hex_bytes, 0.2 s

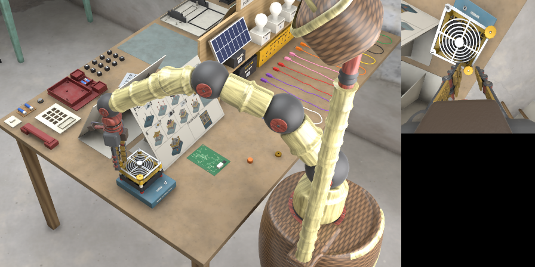R -306 1387 1258, 0 100 0, -15 0 -99, 36. Base. Camera 2323, 0 70 71, 100 0 0

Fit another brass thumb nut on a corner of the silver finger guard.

8117F6751800800800B95800800800
